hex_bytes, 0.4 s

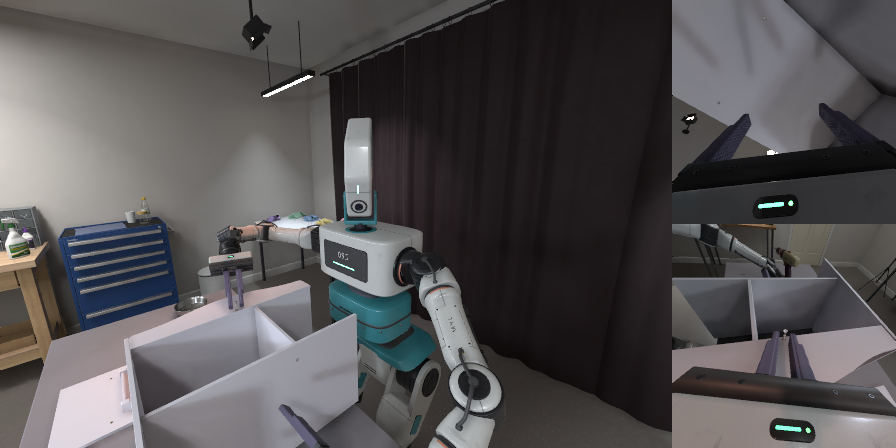R -304 391 743, 30 58 -76, -93 0 -37, 18. L -156 543 443, -66 2 75, -53 70 -48, 128. Base. Camera 703, -1 22 98, 100 3 0

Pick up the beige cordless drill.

82E7FF72C800800800DBA83A7E17997B37A266A4CF800800800
